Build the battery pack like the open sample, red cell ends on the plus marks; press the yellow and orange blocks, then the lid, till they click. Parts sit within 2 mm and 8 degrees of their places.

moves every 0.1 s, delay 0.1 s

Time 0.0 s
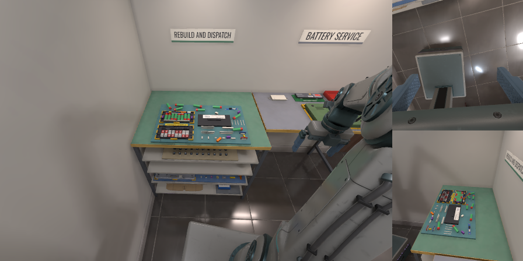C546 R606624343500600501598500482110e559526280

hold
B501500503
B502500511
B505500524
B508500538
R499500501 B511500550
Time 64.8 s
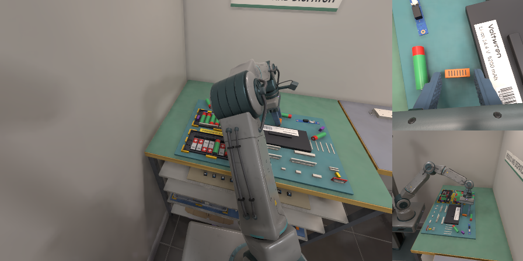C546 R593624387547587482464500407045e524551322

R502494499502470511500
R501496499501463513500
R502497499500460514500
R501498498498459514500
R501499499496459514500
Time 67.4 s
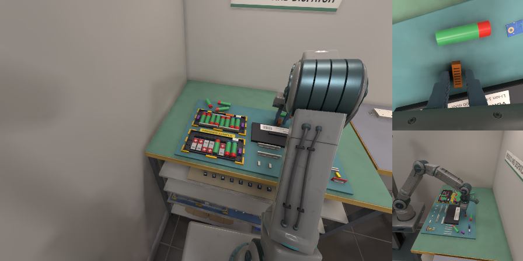C546 R593626386500600500590500457022e554540312

hold
hold
hold
hold
R500500500500500500497
R500500500500500500497
R500500500500500500497
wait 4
R500497499
R500493499
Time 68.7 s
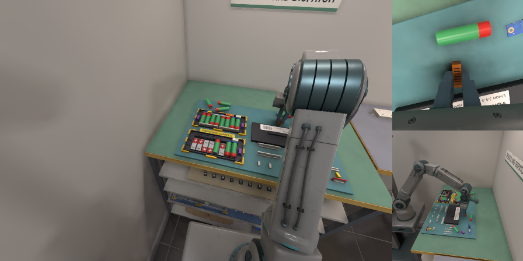C546 R593626386500600500590500457011e554540312

R500488500
R498485500500502500500
R489483496500508500500
R476482490500515500500
R460485484500524500500
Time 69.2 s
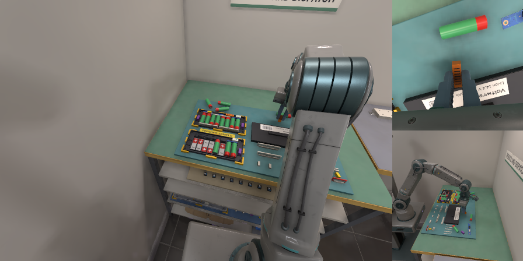C546 R589619384500600500585500448011e551537308

R448489480500532500500
R441494477500536500500
R440496476500538500500
R440499476500538500500
R439501477500538501500
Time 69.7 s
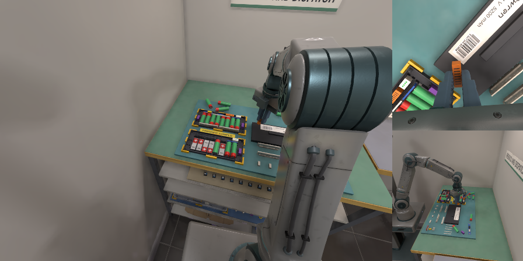C546 R561615373500600500541500409011e540529292

R440503477500538501500
R442505477500537501500
R449506480500533500500
R458508484500527500500
R472508490500518501500
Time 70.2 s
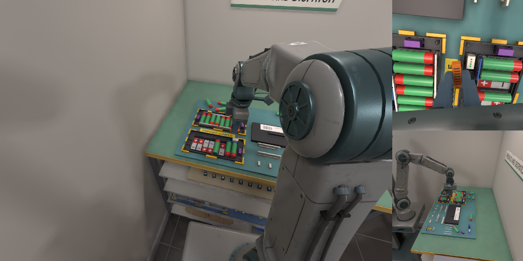C546 R532619362500600501480500402011e536526281

R483508493500511501500
hold
R498502499
hold
hold
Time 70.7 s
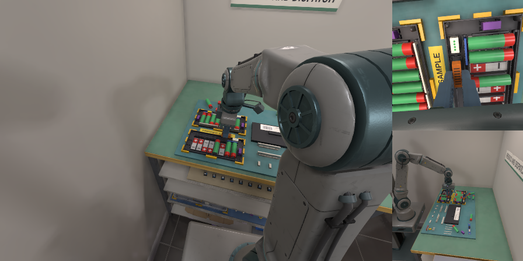C546 R529620360499600501474500404011e535525280

hold
R500501500
R500503501499500499500
R500504501
R500505501
R500505500
R500505500
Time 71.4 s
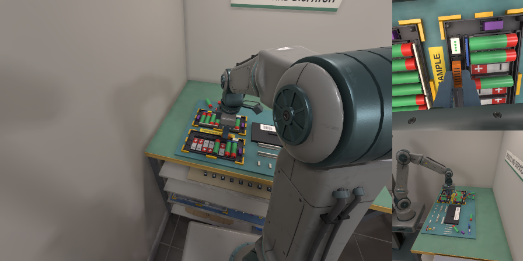C546 R529622361500600500474500404011e534526282

R500505500
R500505500
R500505500
R500505500
R500504500
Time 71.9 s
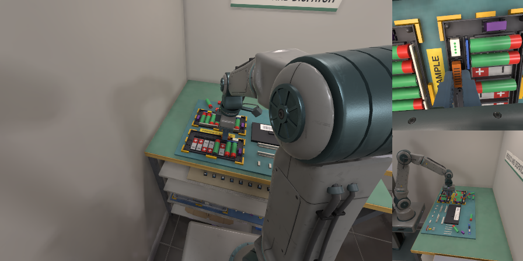C546 R529625361500600500474500404011e534526283

hold
hold
R500501500500500500510
R500499500500500500508
R500494500
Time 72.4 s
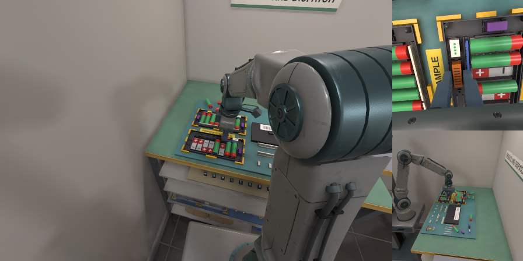C546 R529625361500600500474500404019e534526283

R500487502500499500500
R501484512500491500500
R503484525500482500540e492505514
R505488539500472500540
R506492548500465500540
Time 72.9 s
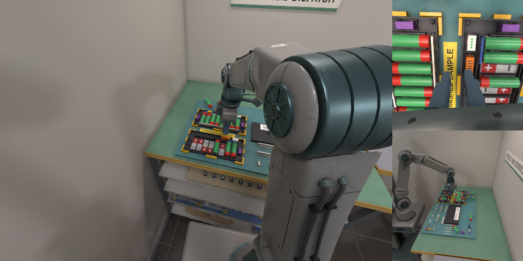C546 R530618370500600500496500400048e532528288

R507496553500462500527
R507498554500461500500
R506499554500460500500
R507501555500460500500
R507502554500460500500
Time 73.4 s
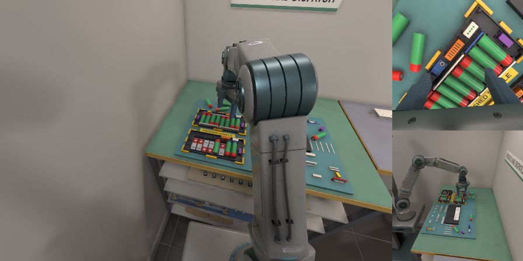C546 R533617397500600499560499420075e531540311

R506504552500461500500
R505505547501465500500
R505506539501471500500
R504506527501480500500
R502506516500489500500
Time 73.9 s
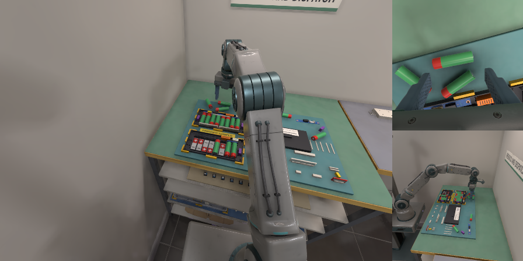C546 R536619418500600500593500463075e535556330

R500504507500495500500
hold
hold
hold
R500504500
R499509499
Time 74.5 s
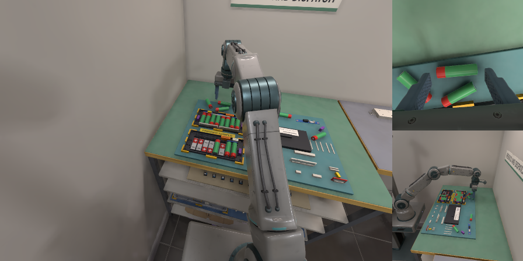C546 R536621420500600500594500467075e536559332

R499512499
R500510499
R501507500
R500504500
hold
